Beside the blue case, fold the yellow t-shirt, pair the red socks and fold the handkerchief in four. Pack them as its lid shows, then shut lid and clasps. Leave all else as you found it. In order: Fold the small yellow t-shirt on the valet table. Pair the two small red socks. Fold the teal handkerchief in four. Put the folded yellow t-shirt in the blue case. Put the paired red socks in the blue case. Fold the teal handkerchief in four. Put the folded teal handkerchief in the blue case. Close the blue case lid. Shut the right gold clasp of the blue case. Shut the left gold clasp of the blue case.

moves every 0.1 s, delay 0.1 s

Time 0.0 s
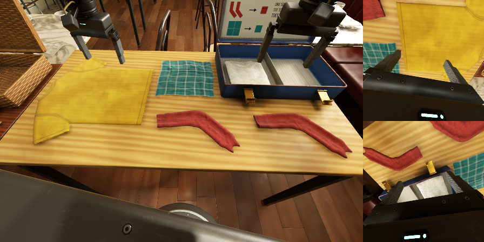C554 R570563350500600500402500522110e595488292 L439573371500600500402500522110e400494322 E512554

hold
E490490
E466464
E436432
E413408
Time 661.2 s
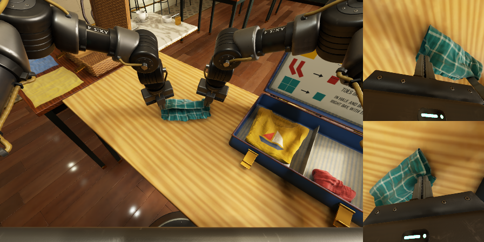C552 R529626375495597522594513468002e579529332 L480625370506597522593487534002e427527333 E500552

R501508493 L501509491
R500508494 L501508492
R500507494 L500508493
R500507494 L500508494
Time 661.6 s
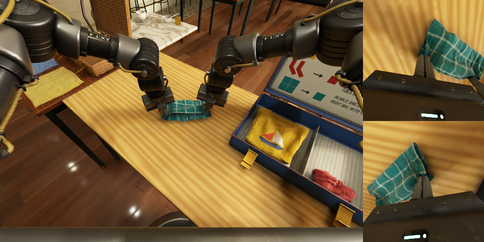C552 R529630371495597522594513468002e580532332 L481630366506597522593487534002e427530334 E500552

R501507495499500500500 L500507495499501500500
R501506496 L501506495
L500504497499500500500
R500501499
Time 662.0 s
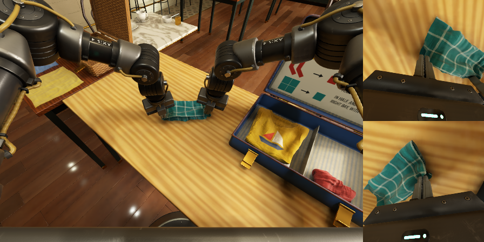C552 R529632370495598521594512468002e581533332 L481632364506598521593487533002e427531334 E500552

hold
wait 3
R500500501
hold
hold
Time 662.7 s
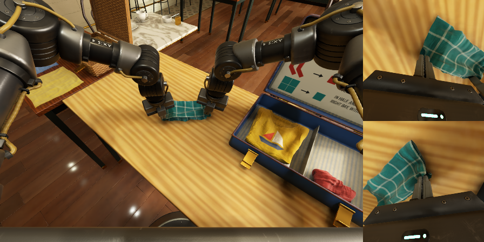C552 R529633370495598521594512468002e581533332 L481633364506598521593487534002e427532334 E500552

hold
R501502497497500499500 L501503498498500500500
R501505495495500499500 L502506497496500500500
R501507494495500500500 L502507496495500500500
R501506495495500500510 L501506497496500500508
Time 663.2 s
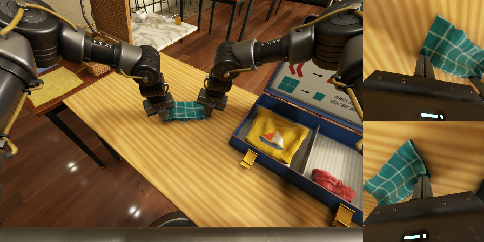C552 R530634369495598518594510467002e580534333 L481634363506598518593488534002e428533334 E500552

R501504497496500500507 L501504498497500500500
R500502498497500500506 L500502499497500500511
R501501499498500500500 L499501499497500500500
R502500499498500500504 L498501499497500500504
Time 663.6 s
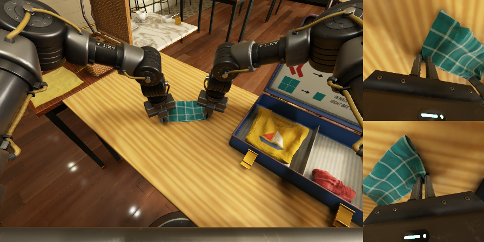C552 R530636367495599512594509467013e579535333 L481636362506599513593490535013e429534335 E500552

R503500498497500500500 L497500498
R505500497497500500504 L495500497498500500504
R506500496498500500500 L494500496498500500500
R507500496498500500504 L492500496497500500504
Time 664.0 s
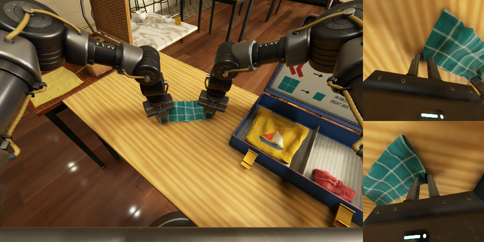C552 R531636367495600509594507466021e580536333 L480636361506599509593491535021e428535335 E500552

R508500496498500500500 L492499496497500500500
R509500495497501500500 L491499496
R510499494 L490500495498500500500
R510499494498500500500 L489500494498500500500
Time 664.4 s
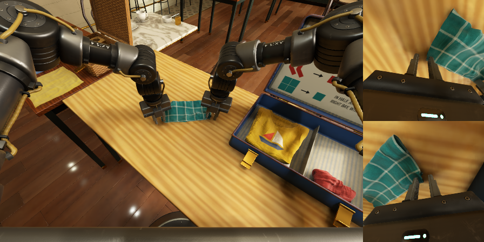C552 R534636365495600505594506466025e583536332 L477636360506600506593493535025e425535334 E500552

R511499494e509494497 L489499493498500501500
R511498494 L489497494
R509494494 L491494495e492492497
R507490495499500500504 L492491496e493491497
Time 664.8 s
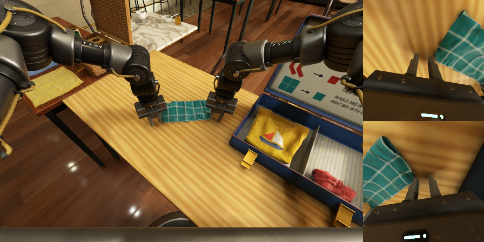C552 R539635362495600504594506466025e586534331 L472635358505600504593494535025e421534334 E500552

R504487497 L493490497e492491497
R500486499499500500509 L493490498500500500503e492492497
R497486500498500500500 L493491498e491491496
R497485501498500500505 L492490497499500500504
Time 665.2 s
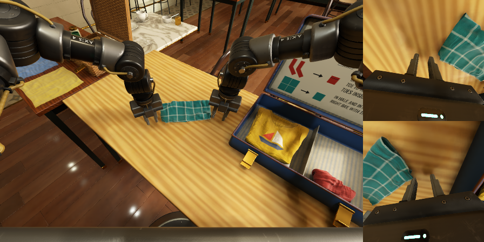C552 R540631361495600503594506466034e589530330 L469632356505600504593494536025e417530332 E500552

R496485501 L491487497
R496485502499500500506 L490486497
R496486502 L490485497
R495486502499500500507 L489485497499500500503
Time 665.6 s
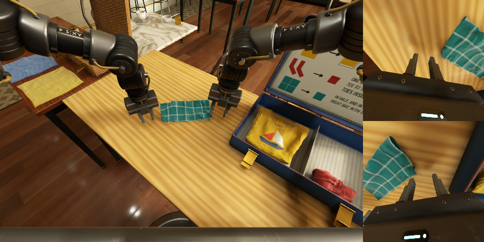C552 R539624362495600501594505466045e587526329 L465626355505600503593494536029e414526330 E500552

R492486503499499499500 L488484496
R490486505499497499509 L487482496499500500503
R487486507500494499500 L486480496
R485487508500492499509 L485478495
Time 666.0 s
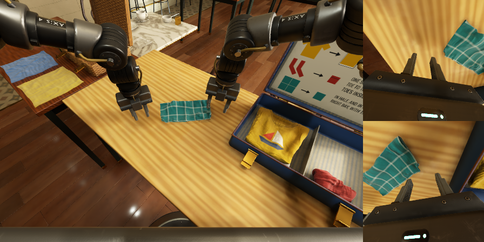C552 R536618363496600499594504467061e584523329 L460620354505600502593495536035e408521328 E500552

R482486511500490498500 L484477495499500500500
R480486512501489498510 L482476495499500500505
R477487514501488498500 L481475495499500500500e484481485
R477488513501488497500 L481475494
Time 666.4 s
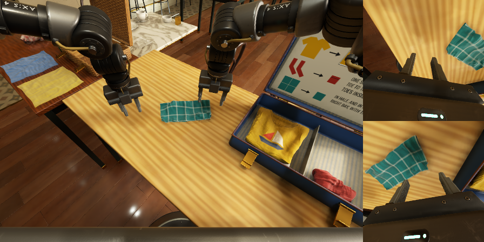C552 R529613367498600499598502480080e574519329 L454610352505600501593495536040e401515323 E500552

R485492508501492498500 L489484496499500500500
L496494499
R501500501 L501499500
hold
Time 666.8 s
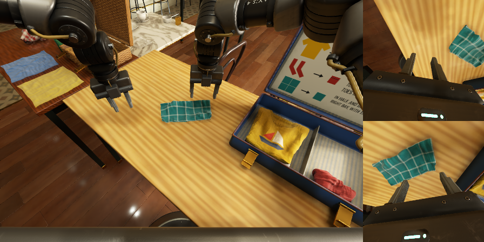C552 R523610371501600500600499492080e564518329 L449603351506600500593495536040e397511319 E500552

hold
hold
L499500500
L499500500
